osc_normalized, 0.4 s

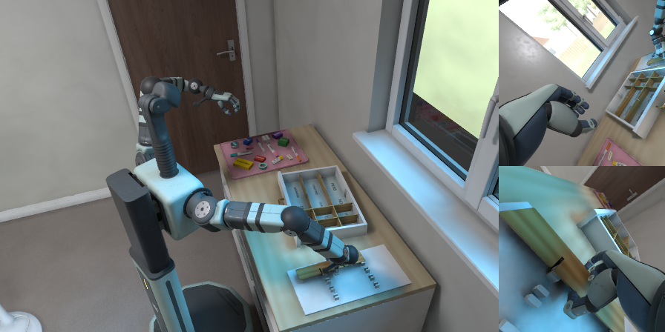R 406 -465 760, 0 0 -100, 41 91 0, 30, tips 13 10 91, 13 69 91, 5 37 56, -8 34 50. L 501 203 1153, 24 -37 -90, -56 70 -44, 20, tips 13 -23 105, 18 -56 106, 4 -56 105, -10 -56 102. Base. Camera -380 -1086 2025, 47 64 -60, 76 -64 -9

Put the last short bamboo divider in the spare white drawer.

[0.002, 0.001, 0.094, 0.000, 0.000, 0.000, 0.63, 0.000, 0.000, 0.000, 0.000, 0.000, 0.000, 0.000, 0.000, -0.007, 0.000, 0.003, -0.008, 0.000, 0.000, 0.000, 0.000, 0.000, 0.000, 0.49, 0.000, 0.000, 0.000, 0.000, 0.000, 0.000, 0.000, 0.000, 0.000, 0.000, 0.000, 0.000, 0.000, 0.000, 0.000]
